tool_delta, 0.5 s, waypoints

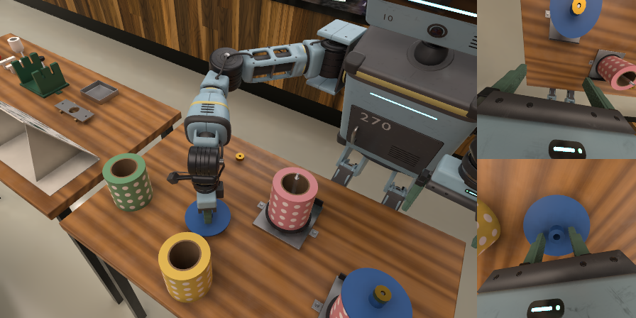R -68 753 516, -1 100 0, -11 0 99, 46. L 378 477 314, 0 100 0, -78 0 62, 110. Base. Camera 793, 2 72 69, 100 -3 0

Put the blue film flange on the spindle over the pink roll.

R500500505500500501479 L499501500 B500500500
